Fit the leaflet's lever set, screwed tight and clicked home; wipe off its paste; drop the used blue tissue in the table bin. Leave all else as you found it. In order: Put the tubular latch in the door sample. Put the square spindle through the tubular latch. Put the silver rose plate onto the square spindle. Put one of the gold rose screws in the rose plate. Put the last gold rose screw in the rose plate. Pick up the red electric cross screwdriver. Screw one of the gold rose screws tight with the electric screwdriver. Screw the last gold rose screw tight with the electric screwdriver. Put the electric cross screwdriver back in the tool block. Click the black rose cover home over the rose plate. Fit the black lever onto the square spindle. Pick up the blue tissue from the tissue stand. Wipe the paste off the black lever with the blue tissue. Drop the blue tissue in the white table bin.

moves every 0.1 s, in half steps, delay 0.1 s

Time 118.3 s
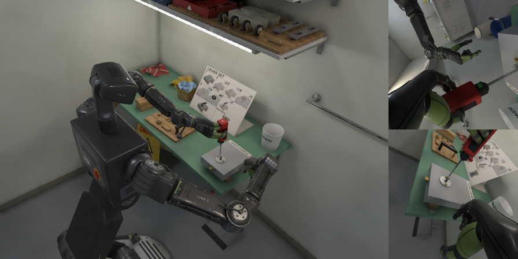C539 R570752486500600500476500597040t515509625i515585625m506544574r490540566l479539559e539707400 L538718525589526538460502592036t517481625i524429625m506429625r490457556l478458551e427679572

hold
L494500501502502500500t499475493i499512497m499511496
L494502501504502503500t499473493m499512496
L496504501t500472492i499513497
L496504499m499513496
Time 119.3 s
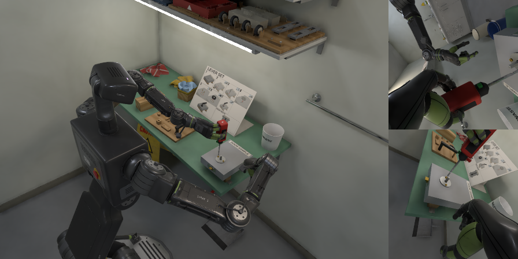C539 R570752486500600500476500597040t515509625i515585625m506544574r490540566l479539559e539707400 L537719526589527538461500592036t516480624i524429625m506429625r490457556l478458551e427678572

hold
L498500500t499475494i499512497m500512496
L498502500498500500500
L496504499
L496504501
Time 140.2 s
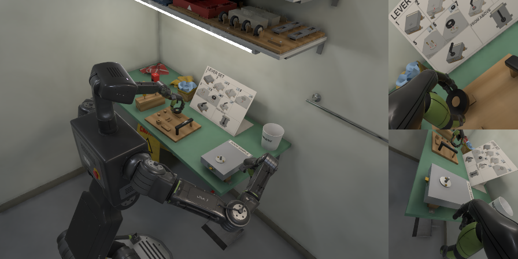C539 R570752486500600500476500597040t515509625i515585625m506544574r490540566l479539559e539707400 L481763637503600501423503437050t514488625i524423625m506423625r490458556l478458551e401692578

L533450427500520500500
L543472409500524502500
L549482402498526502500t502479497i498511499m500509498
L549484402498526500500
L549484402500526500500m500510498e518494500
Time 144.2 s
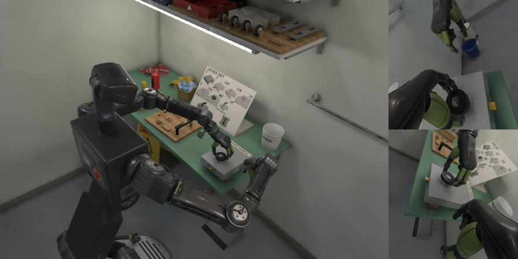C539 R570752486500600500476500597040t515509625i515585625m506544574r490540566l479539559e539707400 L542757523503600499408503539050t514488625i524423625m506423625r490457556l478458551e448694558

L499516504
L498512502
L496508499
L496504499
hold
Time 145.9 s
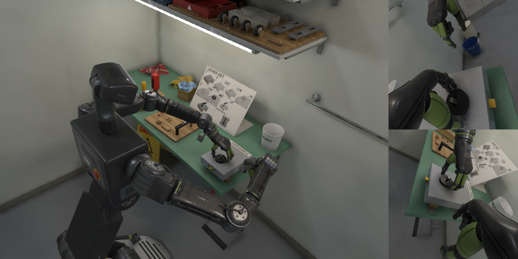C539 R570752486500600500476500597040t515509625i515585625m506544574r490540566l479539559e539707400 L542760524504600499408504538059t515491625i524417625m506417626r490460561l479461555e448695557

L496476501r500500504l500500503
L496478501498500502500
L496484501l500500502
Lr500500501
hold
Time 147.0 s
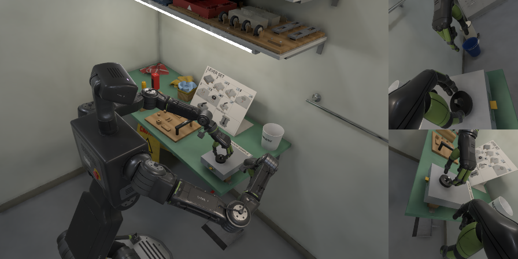C539 R570752486500600500476500597040t515509625i515585625m506544574r490540566l479539559e539707400 L542756524502600498407503538036t515480625i524429625m506429626r490460566l478461559e448694558

Lt500499499i500502499m500502499
Lt501491498i500506499m500505498r500500498l500500499
L496502499t500497500i500501500m500502500r499500500l501500500
L496506499t500492499i499503500m500503499r500500498l501500499e503498496
L496508499t499503501i500497501m500497501r500500501l500500501
L498508500
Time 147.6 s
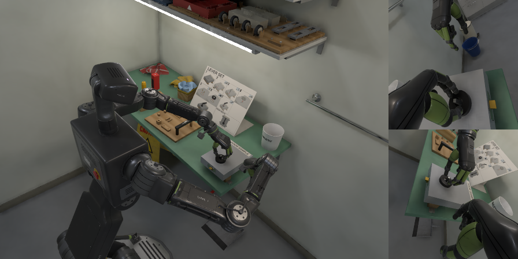C539 R570752486500600500476500597040t515509625i515585625m506544574r490540566l479539559e539707400 L542757524502600498407503538025t515473624i523432625m506433624r490460565l479461559e448693557

L498510500
L496512501
L496516501i500499500
L496520501
Lt500503500
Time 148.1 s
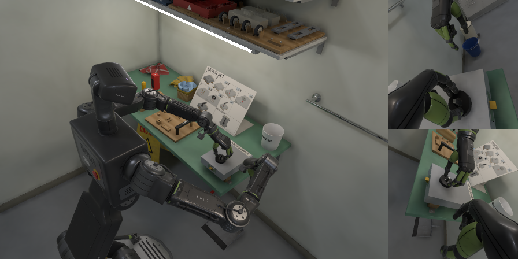C539 R570752486500600500476500597040t515509625i515585625m506544574r490540566l479539559e539707400 L542758523503600498407503538030t515476624i523431625m506430625r490460566l478461560e448694557

hold
Li500498500
Lt500502501m501498501
Li501497500
L493520503502500502500
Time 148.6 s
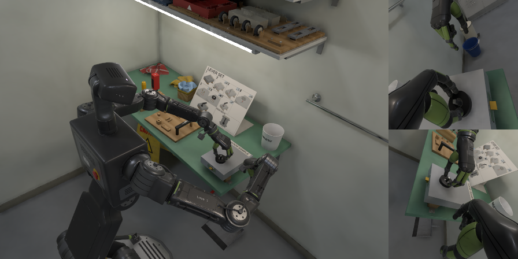C539 R570752486500600500476500597040t515509625i515585625m506544574r490540566l479539559e539707401 L542758524503600498407503538031t515476624i524431625m506431625r490460566l478461560e448694557

L494522501501500504500i500497501
Lt499503501i500497501
L494524501499500504500i500500501m500498501
Li500502500
hold
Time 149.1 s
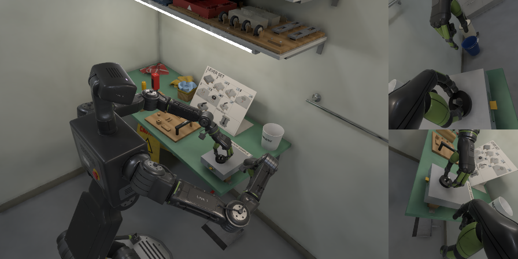C539 R570752486500600500476500597040t515509625i515585625m506544574r490540566l479539559e539707401 L542758524500600498407501537032t515476624i524429626m507431625r490460566l478461560e450694556

Lt499503501m500497501
Lm500496501
L492522500t499509501i500495499m499491501
L492508500t499510501m499490501
L491490502500502498500t499511501i500496500m500490502
L491464504t499512501
L488438508499500494500t500504500m500502499
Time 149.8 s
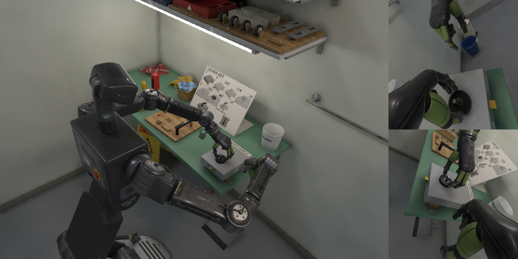C539 R570753486499600500476500597040t515509625i515585625m506544574r490540566l479539559e539707400 L542756524500600498408501538049t514486625i524424625m506420626r490460566l478461560e448692557

L470438529501506496500t501497499m500504499
L450452555500512498500t501495499m500504499e457480540
L438474575500514500500e444494544
L432492582500514502500e439508541
L430506584500514502500t500499500e438512536
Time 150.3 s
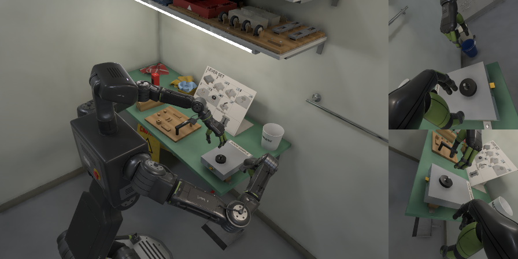C539 R570752486500600500476500597040t515509625i515585625m506544574r490540566l479539559e539707400 L530746539502600499411502546043t515483624i524424625m506424625r490460566l478461560e435689568

L430510582500516502500
L431510580500514502500
L431512580500514500500
L430512582500514500500
L430512584500514502500e454508513
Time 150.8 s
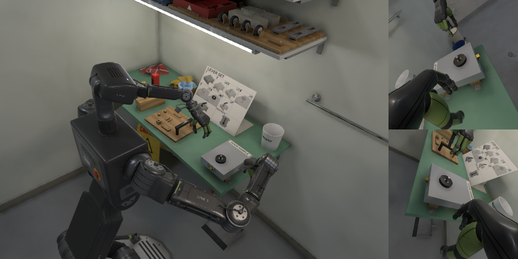C539 R570752486500600500476500597040t515509625i515585625m506544574r490540566l479539559e539707400 L511749561501600500418501558043t515482624i524424625m506424625r490460566l478461560e418693575

L430510582500514502500e461502510
L432506582500514500500e466506507
L430506582500514500500e470504506
L431506580502512502500
L435508577502512500500
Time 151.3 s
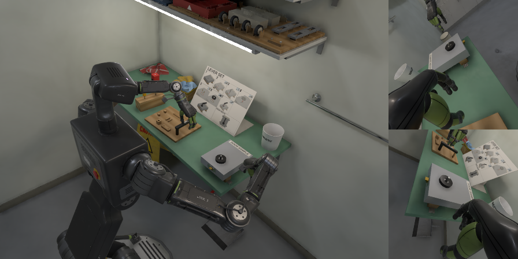C539 R570752486500600500476500597040t515509625i515585625m506544574r490540566l479539559e539707400 L493752584500600500426500567043t515482624i524424625m506424625r490460566l478461560e407694577

L444516566500512500500
L465526540
L487530514
L498518500
L498506498
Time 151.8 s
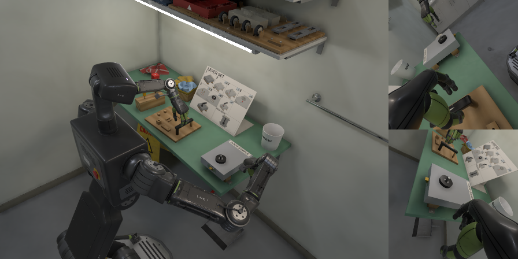C539 R570752486500600500476500597040t515509625i515585625m506544574r490540566l479539559e539707400 L485758593499600499430500571043t515482624i524424625m506424625r490460566l478461560e407697577

L498498498502500500500
hold
L498498500
L498506500
L498514500
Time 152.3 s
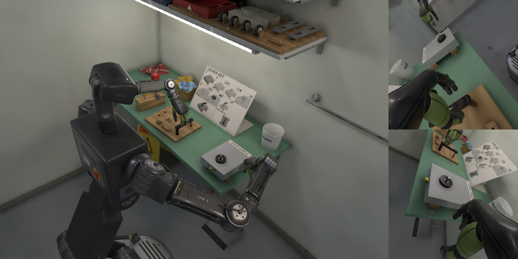C539 R570752486500600500476500597040t515509625i515585625m506544574r490540566l479539559e539707400 L485759593499600500430499571043t515482624i524424625m506424625r490460566l478461560e407697577

L498522500498498498500
L498526500
L496526499
L498518498
L498508498
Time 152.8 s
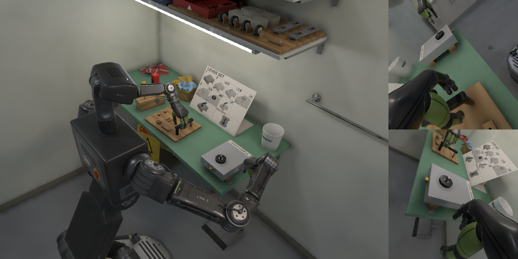C539 R570752486500600500476500597040t515509625i515585625m506544574r490540566l479539559e539707400 L484765593500600499429500570043t515482624i524424625m506424625r490460566l478461560e408701576

hold
L498498500
hold
Lt500495500i500506500m500506500
Lt500489500i500512500m500512500
Lt500489500i500512500m500512500
Lt500489500i500508500m500510500
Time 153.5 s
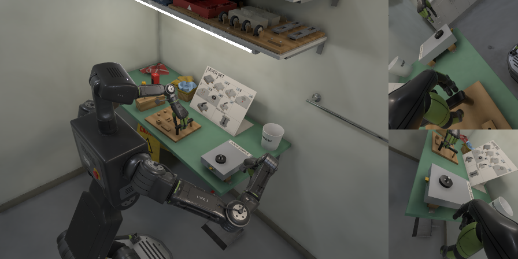C539 R570752486500600500476500597040t515509625i515585625m506544574r490540566l479539559e539707400 L485766594500600499429500570027t515475624i524433626m506433625r490460566l478461560e408701576

Lt500497500i500506500m500505500
Lt501495498i499504498m500503498
Lt502478492i498512496m500511495r500500498l501500498
Lt504464484i497517493m499516491r500500497
Lt505463482i497519492m499518491r500500497l501500497
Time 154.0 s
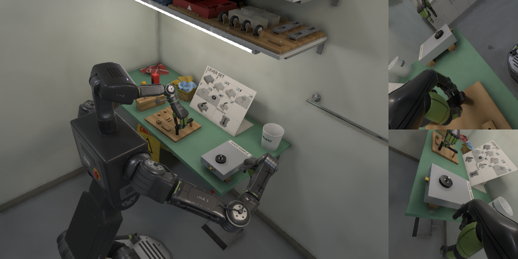C539 R570752486500600500476500597040t515509625i515585625m506544574r490540566l479539559e539707400 L485766594500600499429500571017t515470624i524438625m507438625r490460565l479461559e408701576

Lr500500497
Lt504465483r500500497l501500497
Lt504467485i496518493m498517492r500500497
Lt503470487i496516494m498516493r500500497l500500498
Lt503472488i497515494m498514493r500500497l500500498
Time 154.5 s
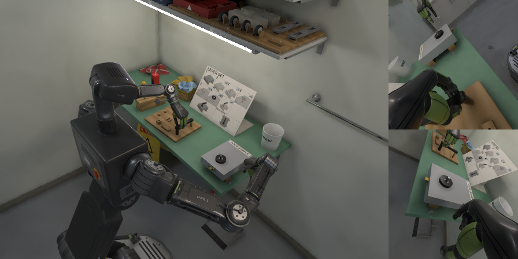C539 R570752486500600500476500597040t515509625i515585625m506544574r490540566l479539559e539707400 L485766593500600499429500570016t515469624i524438625m507438625r490460560l480461555e408701576

Lt503474490i498514495m498514494l500500498
L498496498t503475490m499513494r500499498l500499498
Lt503476491i498513495
Lt503477491m500512494
Lr499499499l500499499
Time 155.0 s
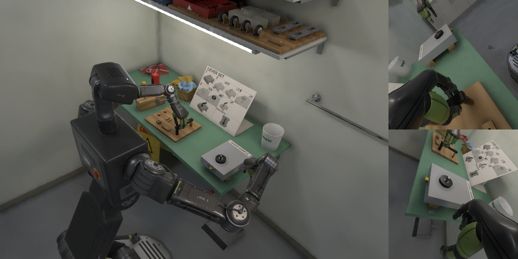C539 R570752486500600500476500597040t515509625i515585625m506544574r490540566l479539559e539707400 L485766593500600499429500570016t515469624i524438625m507438625r491459557l479460552e408701576

Lt503476491
Lt503474489i497513495m498513494r499499499l500499499
L498490498t503472489i497514495m498514494r500498499
L498478498t503471488e502486502
L498464498t504470487i498516494m500514493e503478507
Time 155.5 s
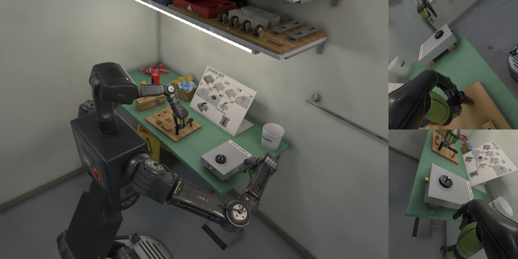C539 R570752486500600500476500597040t515509625i515585625m506544574r490540566l479539559e539707400 L485765593500600499429500571016t515469624i523438625m505438625r490457556l478458551e408700576

L496452497
L502438492t504471488
L509426484i497515494
L526432464500502500500
L544454446502502498500t503472489i497514495
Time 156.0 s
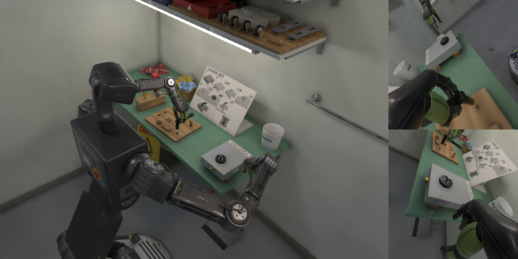C539 R570752486500600500476500597040t515509625i515585625m506544574r490540566l479539559e539707400 L487750591500600499429501570016t515469624i524438625m506438625r490457556l478458551e406693578

L556472434502502498500
L559480428502502498500e542488494
L559484428502502498500
L557484428500502498500
L557484428500502498500
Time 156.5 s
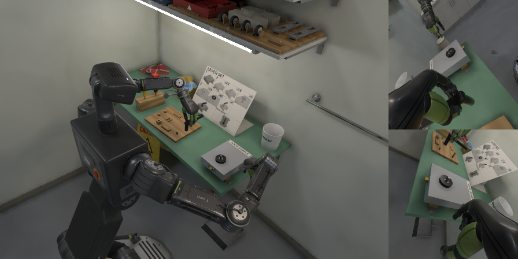C539 R570752486500600500476500597040t515509625i515585625m506544574r490540566l479539559e539707400 L502744573501600501431500572016t515469624i523438625m506438625r490457556l478458551e416691576

L557482430503502496500
L557482430503504496500e555490481
L557484430e558488477
L557484430500502498500e563492472
L557482430502502498500e562492468
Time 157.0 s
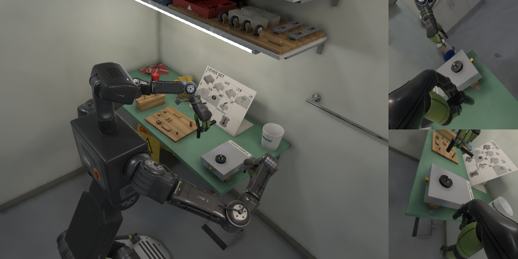C539 R570752486500600500476500597040t515509625i515585625m506544574r490540566l479539559e539707400 L519741555503600502432500574016t515469624i523438625m506438625r490457556l478458551e431689570

L557484430503502496500e564494464
L557484430e563494460
L557482430501502496500e562490455
L557484430503502496500e563488450
L552490435
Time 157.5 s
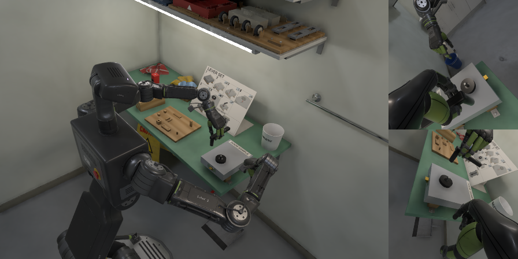C539 R570752486500600500476500597040t515509625i515585625m506544574r490540566l479539559e539707400 L536737536504600503434501575016t515469624i523438625m506438625r490457556l478458551e447686559

L542496445502502498500
L528506465
L509516486
L498516498
hold
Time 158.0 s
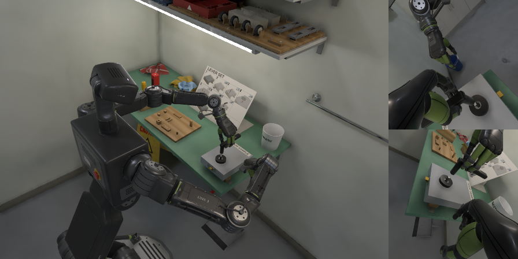C539 R570752486500600500476500597040t515509625i515585625m506544574r490540566l479539559e539707400 L545739526505600504435500576016t515469624i523438625m506438625r490457556l478458551e454688552

L496498501500500498500
Lt502473489i499514495
hold
L496500499
L496506501498496500500
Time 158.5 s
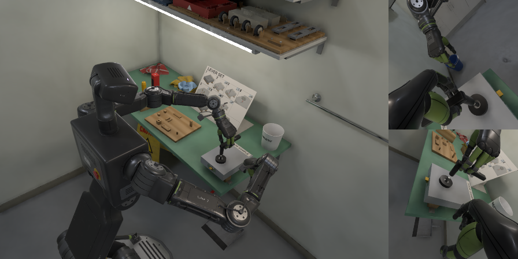C539 R570752486500600500476500597040t515509625i515585625m506544574r490540566l479539559e539707400 L545740526505600504435500576016t515469624i525439625m507438625r490457556l478458551e454688552

L498510502
L498512502498496498500
L498512500498496498500
L496510501
L496508501
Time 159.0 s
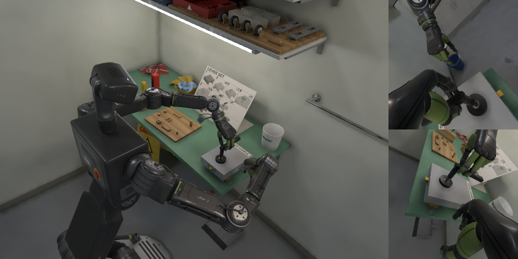C539 R570752486500600500476500597040t515509625i515585625m506544574r490540566l479539559e539707400 L545744526506600503432502573016t515469624i525439625m507438625r490457556l478458551e453690553

L496506501
L498504500
hold
L496496499
Lt503474490i497513496
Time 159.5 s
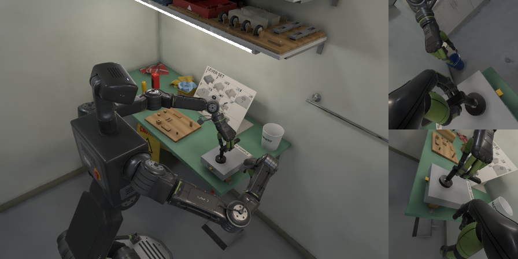C539 R570752486500600500476500597040t515509625i515585625m506544574r490540566l479539559e539707400 L545745526506600503432502573016t515469624i525439625m507438625r490457556l478458551e453691552

hold
hold
Li498513495m499513494
L496498501t503475490
hold
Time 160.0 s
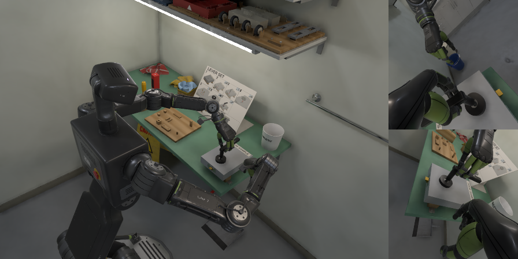C539 R570752486500600500476500597040t515509625i515585625m506544574r490540566l479539559e539707400 L545745526506600503432502573016t515469624i524439625m506438625r490457556l478458551e453691552

hold
hold
L496506499502498502500
L496514499
L496518499502500502500
L496516499502500502500
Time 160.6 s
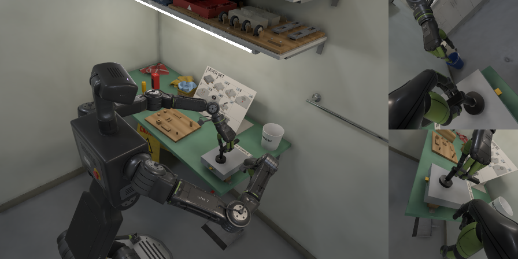C539 R570752486500600500476500597040t515509625i515585625m506544574r490540566l479539559e539707400 L545748526504600503431500573016t515470624i524439625m506438625r490457556l478458551e454693551

L496514499
L496512499
L494516499t503473489m499514493
L492520498t504472489e503506495
Lt505471488i498513495m499515493
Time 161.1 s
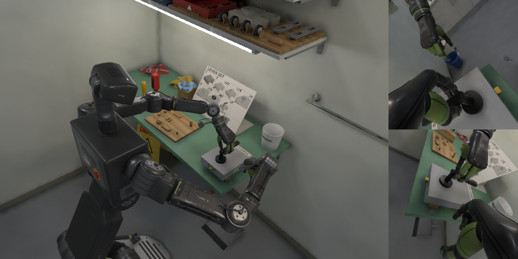C539 R570752486500600500476500597040t515509625i515585625m506544574r490540566l479539559e539707400 L545750526504600504431500573016t514470623i524439625m506438625r490457556l478458551e454693551

L492518498502500502500t506470487i497514495m499516492
Lt506469487
hold
L492514500t507467486i498515494
L492508500
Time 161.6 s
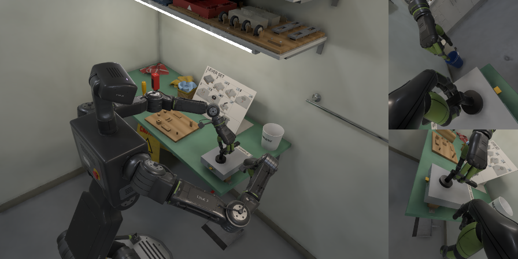C539 R570752486500600500476500597040t515509625i515585625m506544574r490540566l479539559e539707400 L545751526504600504431500573016t513469623i523439625m505438625r490457556l478458551e455693550

L494500501
L494492501
L494486501
hold
Lt507469487i498515495
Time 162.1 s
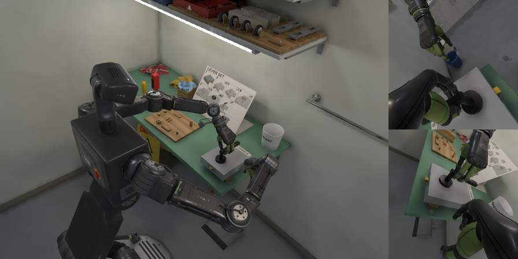C539 R570753486499600500476500597040t515509625i515585625m506544574r490540566l479539559e539707400 L545750526503600504432499573016t514469623i524439625m505438625r490457556l478458551e454692551

Lt506470487m500516492
L496488499t506471488i498514495
Lt504478492i498511496m500512494
Lt501492498i499504499m499504498
Lt500501500i500499500m499499500
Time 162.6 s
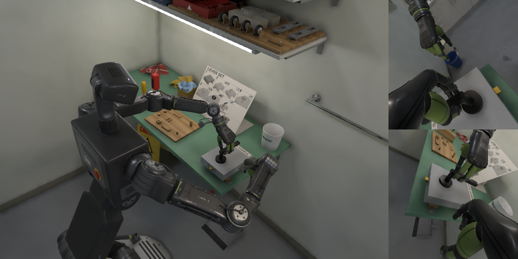C539 R570752486500600500476500597040t515509625i515585625m506544574r490540566l479539559e539707400 L545750526503600504431499573017t514470624i525439625m506437625r490457556l478458551e454692551

Lt500503500i500497500m499497500
Lt500504500i500495500m500495500
Lt500516500i500483500m500483500r500502504l500501504
L496502499t500517500i499482500m501483500l500501503
Lt501512500r500502507l501502506
